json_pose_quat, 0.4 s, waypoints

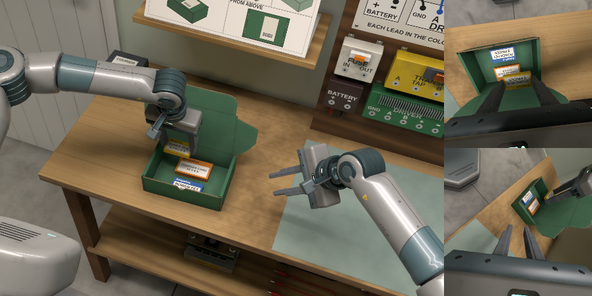R 595 -244 938, 21 58 -79, 66 51 55, 30. L 661 36 878, 20 1 -98, -4 100 1, 69. Base. Camera -79 -297 1869, 61 18 -78, 34 -94 5
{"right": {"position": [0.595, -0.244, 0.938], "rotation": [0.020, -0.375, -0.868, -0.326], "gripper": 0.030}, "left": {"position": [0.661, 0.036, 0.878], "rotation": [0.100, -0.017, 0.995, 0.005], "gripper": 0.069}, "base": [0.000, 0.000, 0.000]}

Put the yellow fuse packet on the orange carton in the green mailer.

{"right": {"position": [0.595, -0.243, 0.938], "rotation": [0.018, -0.374, -0.869, -0.325]}, "left": {"position": [0.677, -0.003, 0.864], "rotation": [0.104, -0.017, 0.994, 0.003], "gripper": 0.065}}
